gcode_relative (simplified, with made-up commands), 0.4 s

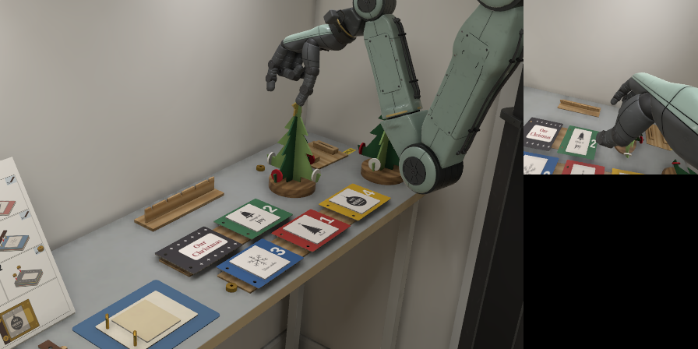R 298 -380 299, 36 10 -93, 32 -95 2, 47, tips 19 11 149, 19 102 150, 8 52 90, -13 48 80. Camera 979 1017 862, -37 -82 -44, -92 39 5

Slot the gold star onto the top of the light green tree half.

M2
